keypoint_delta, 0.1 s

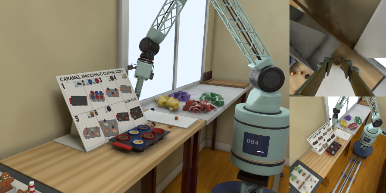R -53 346 1297, -23 94 -23, -7 22 97, 38. Base. Camera 397, 0 21 98, 100 -2 0

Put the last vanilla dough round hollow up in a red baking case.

R500494502500501505500499493 B500500500
